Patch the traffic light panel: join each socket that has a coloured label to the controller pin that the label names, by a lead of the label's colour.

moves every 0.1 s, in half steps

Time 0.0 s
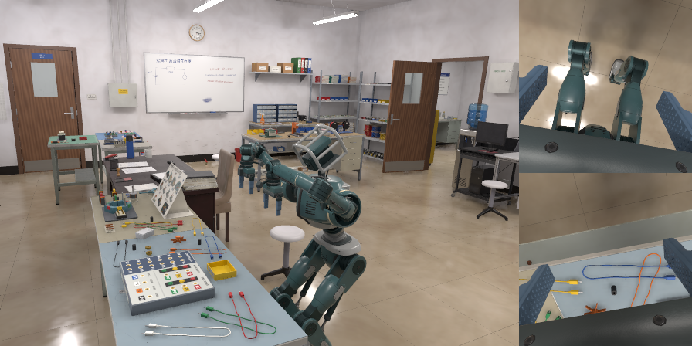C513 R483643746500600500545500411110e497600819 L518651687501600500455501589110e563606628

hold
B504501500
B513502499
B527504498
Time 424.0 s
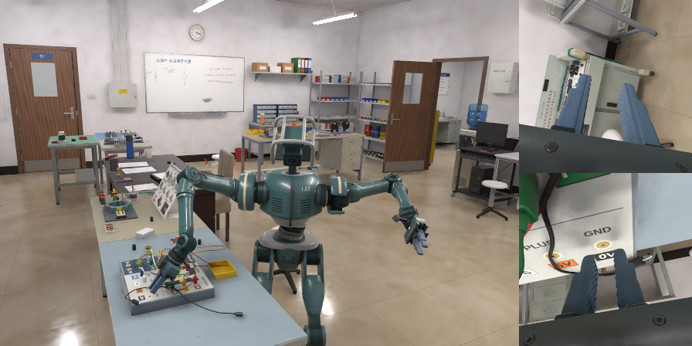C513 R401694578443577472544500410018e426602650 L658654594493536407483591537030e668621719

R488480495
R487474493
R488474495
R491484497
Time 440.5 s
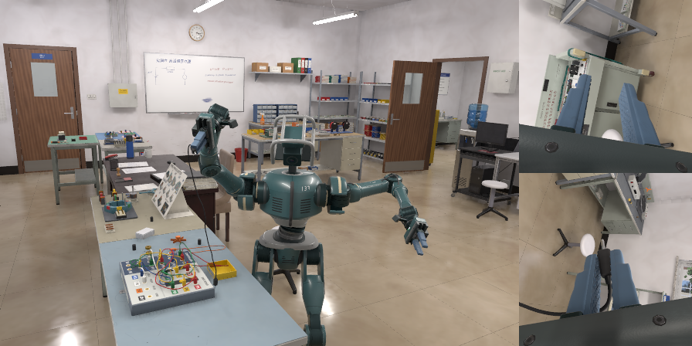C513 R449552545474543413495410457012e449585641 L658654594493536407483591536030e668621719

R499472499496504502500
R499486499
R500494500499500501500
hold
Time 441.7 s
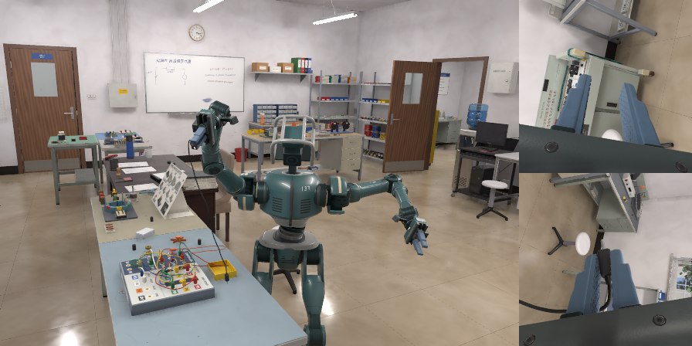C513 R449549545472541413496409458012e452583641 L658654594493536407483591536030e668620718

hold
hold
hold
hold
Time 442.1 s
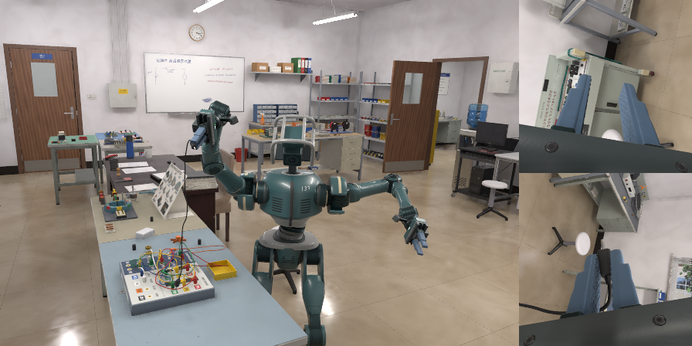C513 R449549545472541413496409458012e452583641 L658654594493536407483591536030e668620718

hold
hold
hold
hold
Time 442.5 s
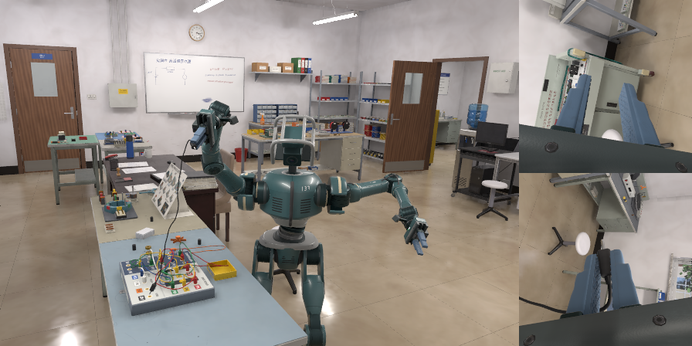C513 R449549545472541413496409458012e452583641 L658654594493536407483591536030e668620718

hold
hold
hold
hold
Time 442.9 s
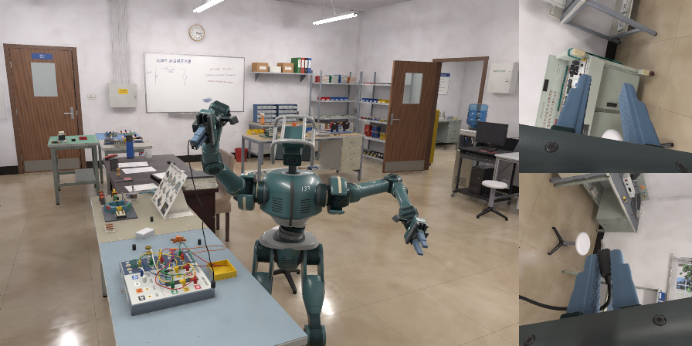C513 R449549545472541413496409458012e452583641 L658654594493536407483591536030e668620718

hold
hold
hold
hold
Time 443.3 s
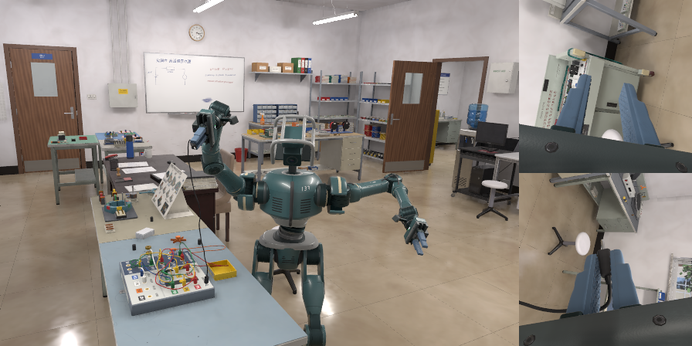C513 R449549545472541413496409458012e452583641 L658654594493536407483591536030e668620718

hold
hold
hold
hold
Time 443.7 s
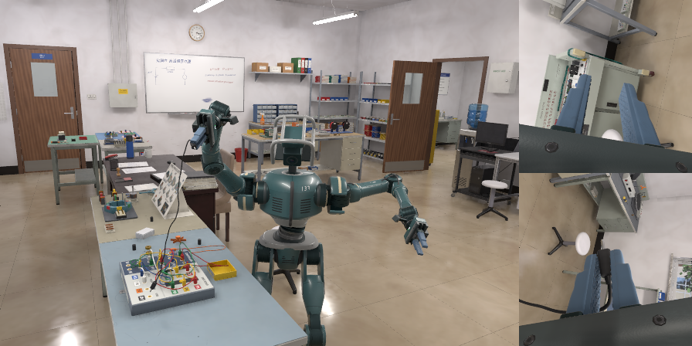C513 R449549545472541413496409458012e452583641 L658654594493536407483591536030e668620718

hold
hold
hold
hold
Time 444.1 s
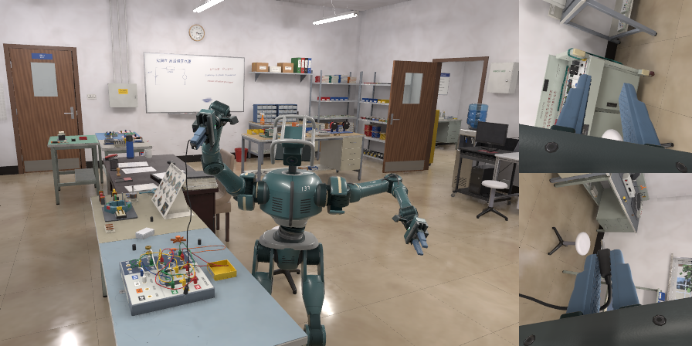C513 R449549545472541413496409458012e452583641 L658654594493536407483591536030e668620718

hold
hold
hold
hold
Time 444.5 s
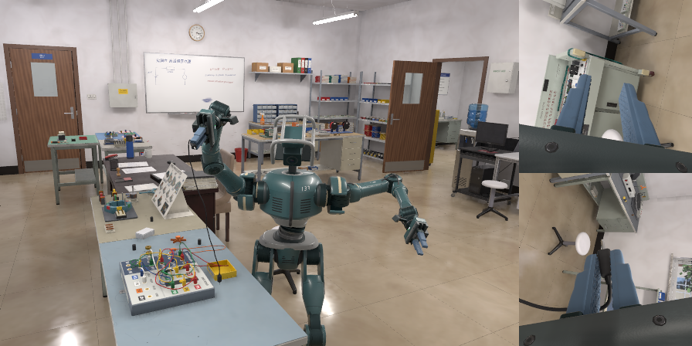C513 R449549545472541413496409458012e452583641 L658654594493536407483591536030e668620718

hold
hold
hold
hold
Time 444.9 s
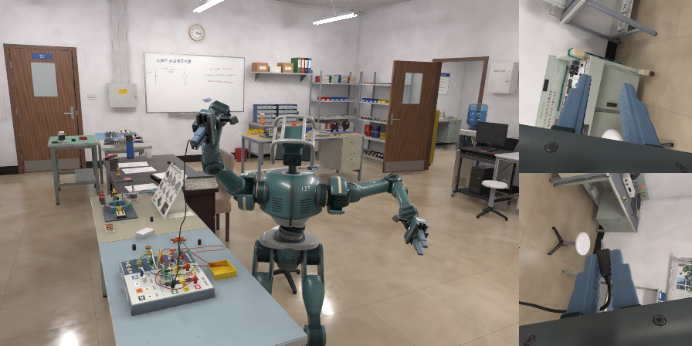C513 R449549545472541413496409458012e452583641 L658654594493536407483591536030e668620718

hold
hold
hold
hold
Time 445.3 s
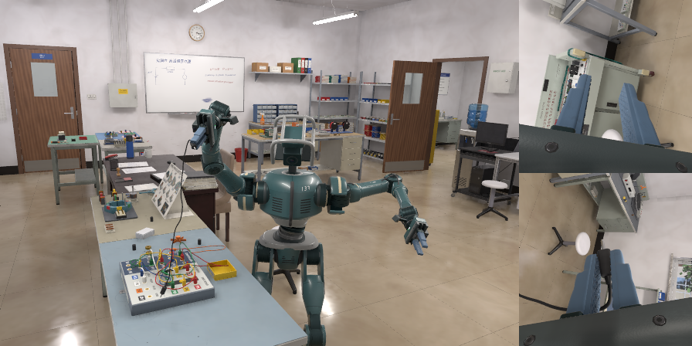C513 R449549545472541413496409458012e452583641 L658654594493536407483591536030e668620718

hold
hold
hold
hold
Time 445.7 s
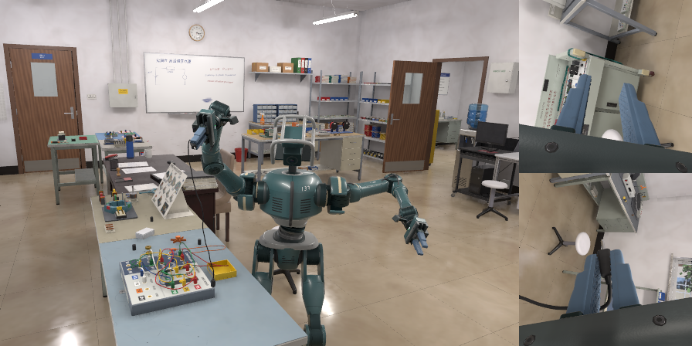C513 R449549545472541413496409458012e452583641 L658654594493536407483591536030e668620718

hold
hold
hold
hold
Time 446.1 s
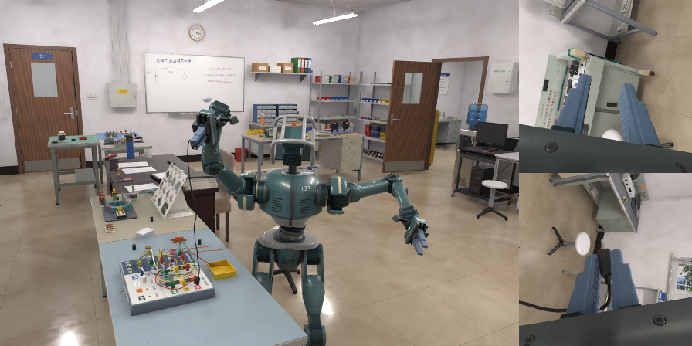C513 R449549545472541413496409458012e452583641 L658654594493536407483591536030e668620718

hold
hold
hold
hold
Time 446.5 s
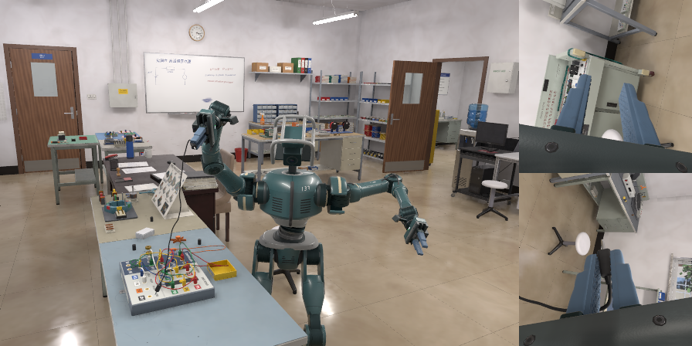C513 R449549545472541413496409458012e452583641 L658654594493536407483591536030e668620718

hold
hold
hold
hold
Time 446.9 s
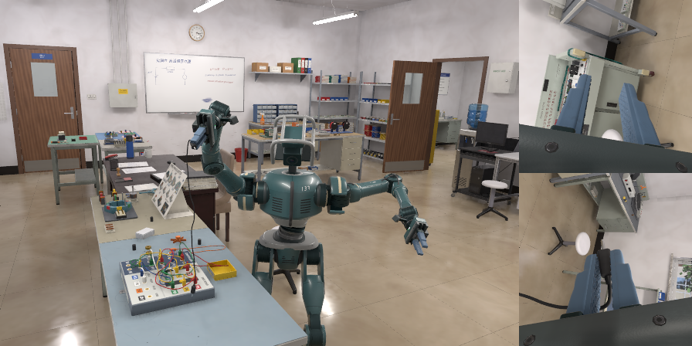C513 R449549545472541413496409458012e452583641 L658654594493536407483591536030e668620718

hold
hold
hold
hold
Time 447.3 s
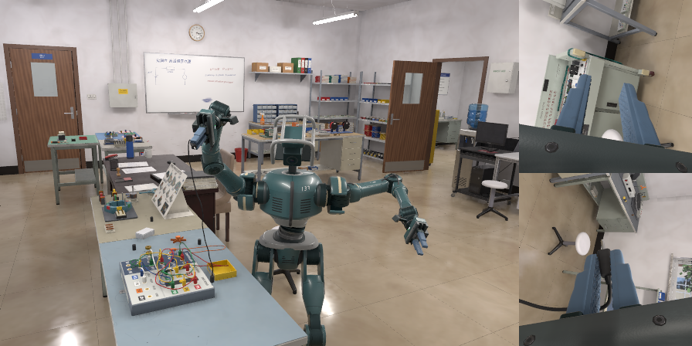C513 R449549545472541413496409458012e452583641 L658654594493536407483591536030e668620718

hold
hold
hold
hold
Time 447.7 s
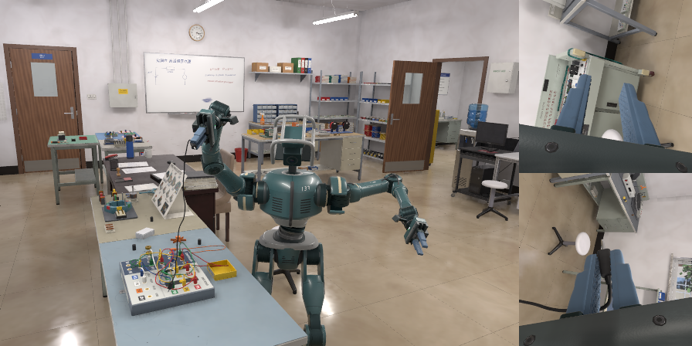C513 R449549545472541413496409458012e452583641 L658654594493536407483591536030e668620718

hold
hold
hold
hold
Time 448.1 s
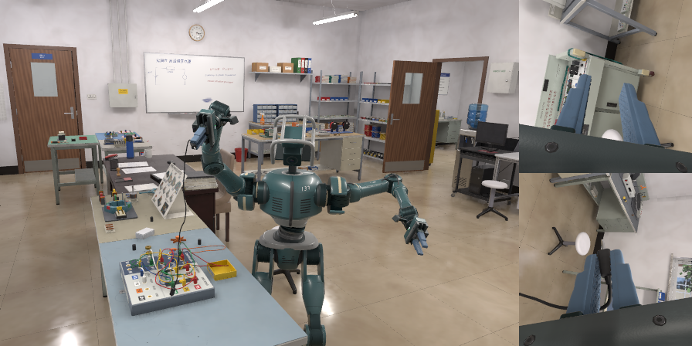C513 R449549545472541413496409458012e452583641 L658654594493536407483591536030e668620718

hold
hold
hold
hold
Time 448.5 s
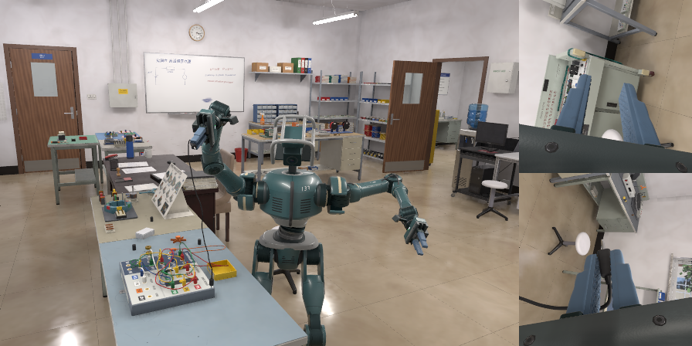C513 R449549545472541413496409458012e452583641 L658654594493536407483591536030e668620718

hold
hold
hold
hold
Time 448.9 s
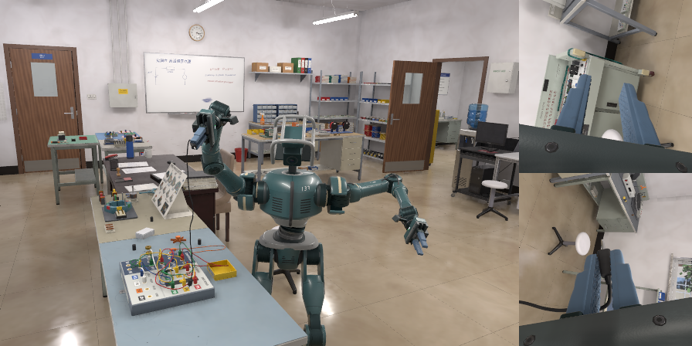C513 R449549545472541413496409458012e452583641 L658654594493536407483591536030e668620718

hold
hold
hold
hold
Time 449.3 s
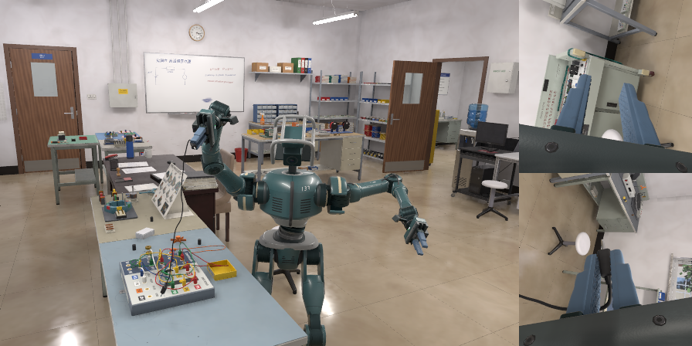C513 R449549545472541413496409458012e452583641 L658654594493536407483591536030e668620718

hold
hold
hold
hold
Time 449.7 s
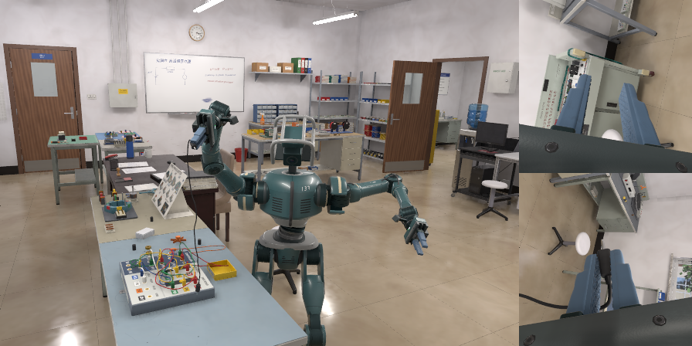C513 R449549545472541413496409458012e452583641 L658654594493536407483591536030e668620718

hold
hold
hold
hold
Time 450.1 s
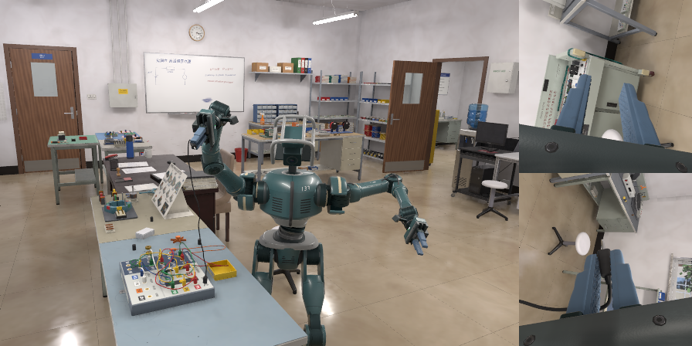C513 R449549545472541413496409458012e452583641 L658654594493536407483591536030e668620718

hold
hold
hold
hold
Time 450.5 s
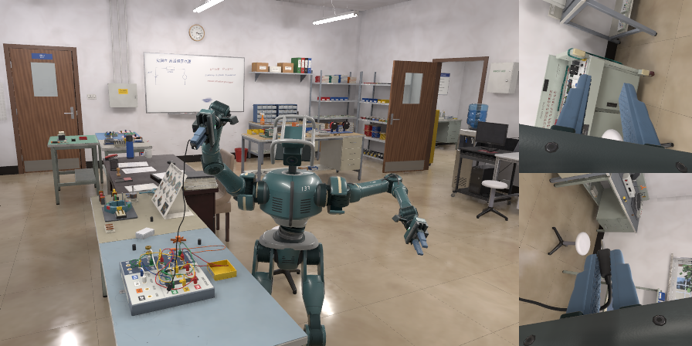C513 R449549545472541413496409458012e452583641 L658654594493536407483591536030e668620718

hold
hold
hold
hold
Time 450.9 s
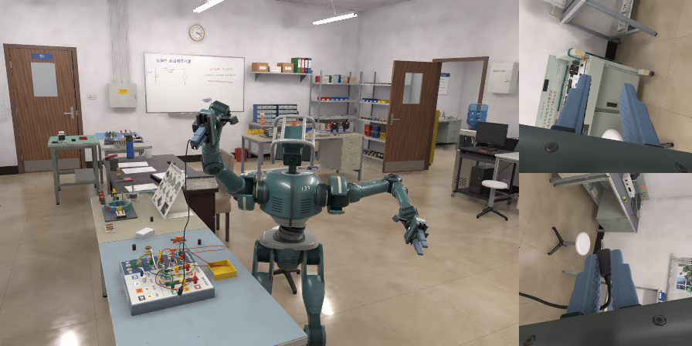C513 R449549545472541413496409458012e452583641 L658654594493536407483591536030e668620718

hold
hold
hold
hold
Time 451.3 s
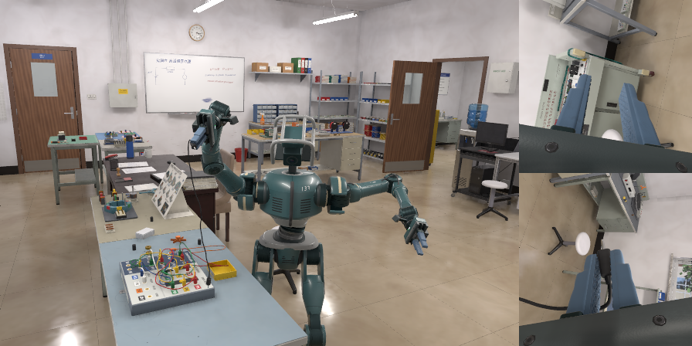C513 R449549545472541413496409458012e452583641 L658654594493536407483591536030e668620718

hold
R503500500
R513504504
R527510509500496503500
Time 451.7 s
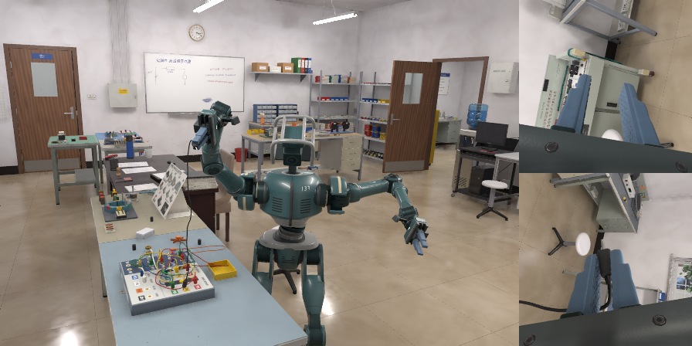C513 R451550545473541413496409459012e452583641 L658654594493536407483591536030e668620718

R547520517500492508500
R566528526500486511500
R580532531502482515500
R588534532505478518500
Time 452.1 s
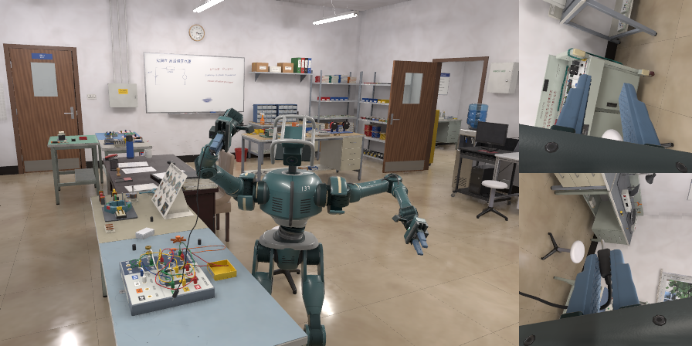C513 R465555551478539410509410458012e445587642 L658654594493536407483591536030e668620718

R590536532508476521500
R589536531509476522500
R582532529511480521500
R575528526509484517500
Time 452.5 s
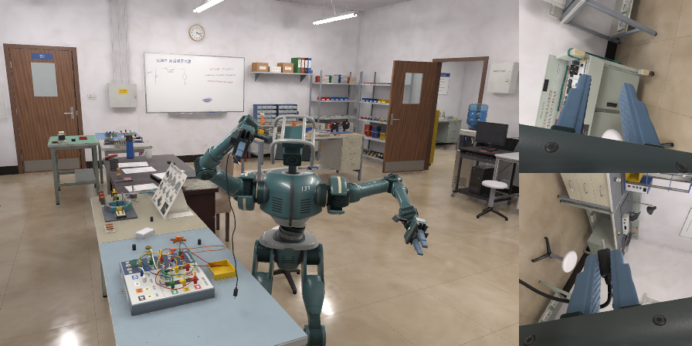C513 R484563558486542410530415456012e445589641 L658654594493536407483591536030e668620718

R562524522508488512500
R549520518505492510500
R534514513503496506500
R523508508
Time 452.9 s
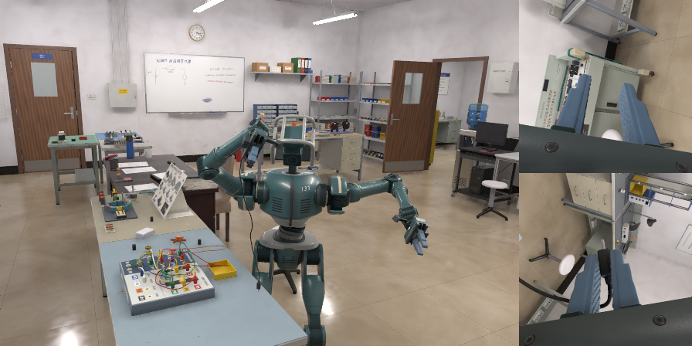C513 R493566561488544411537419455012e447588640 L658654594493536407483591536030e668620718

hold
R503500500
hold
hold
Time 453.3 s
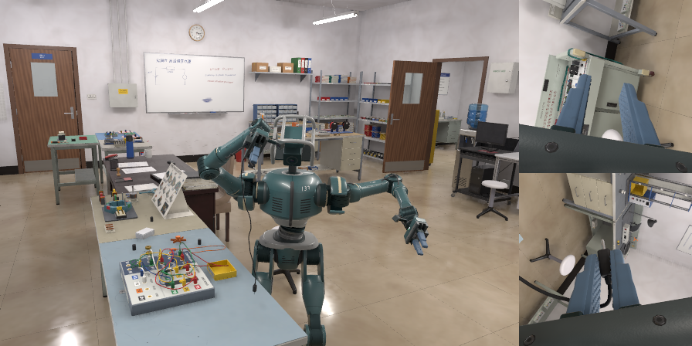C513 R494567561488544411537419455012e448588639 L658654594493536407483591536030e668620718

hold
hold
hold
hold
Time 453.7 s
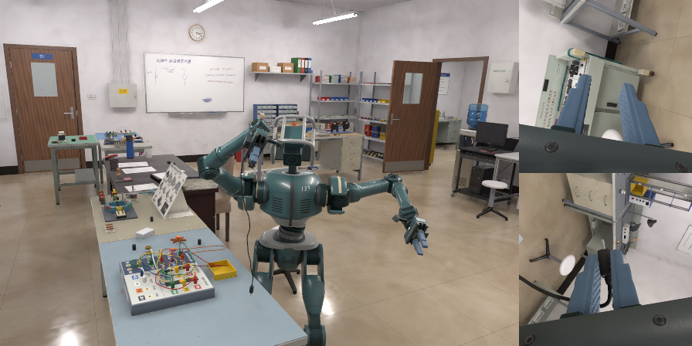C513 R494567561488544411537419455012e448588639 L658654594493536407483591536030e668620718

hold
hold
hold
hold
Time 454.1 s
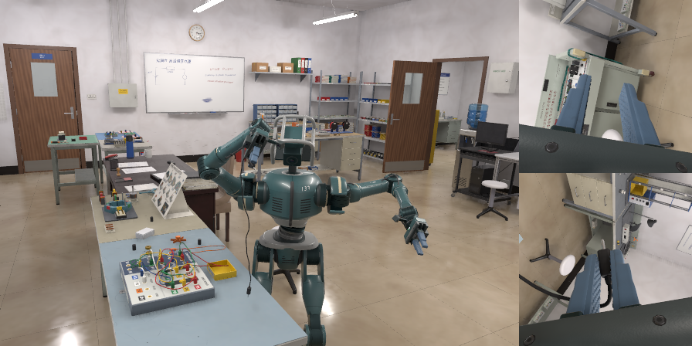C513 R494567561488544411537419455012e448588639 L658654594493536407483591536030e668620718

hold
hold
hold
hold
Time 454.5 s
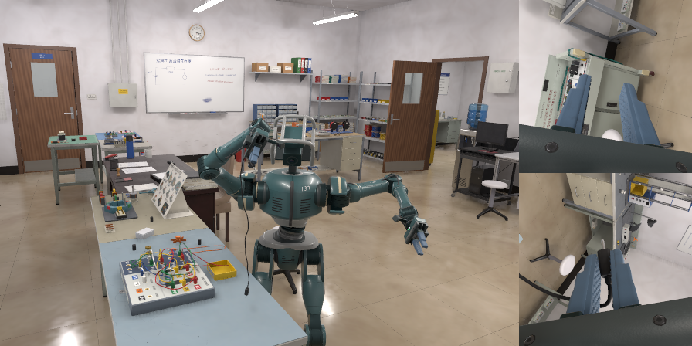C513 R494567561488544411537419455012e448588639 L658654594493536407483591536030e668620718

hold
hold
hold
hold
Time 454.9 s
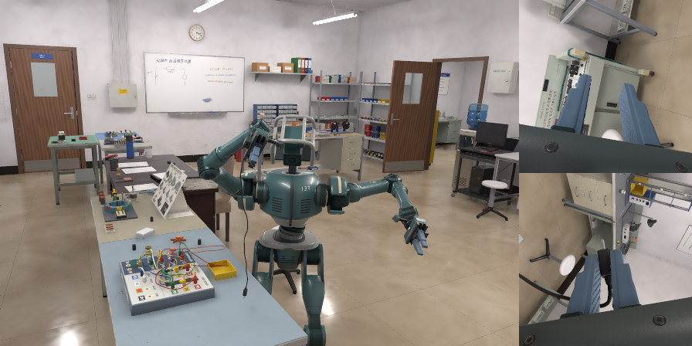C513 R494567561488544411537419455012e448588639 L658654594493536407483591536030e668620718

hold
hold
hold
hold
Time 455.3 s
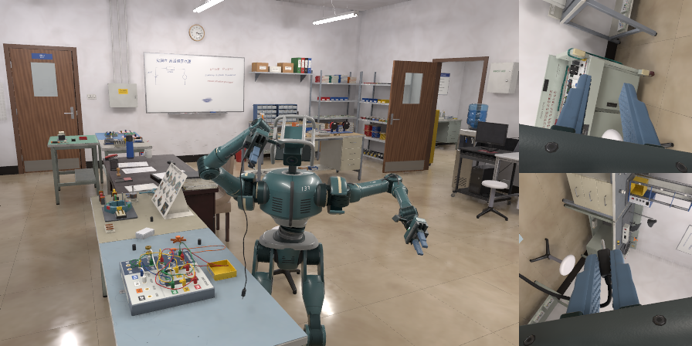C513 R494567561488544411537419455012e448588639 L658654594493536407483591536030e668620718

hold
hold
hold
hold
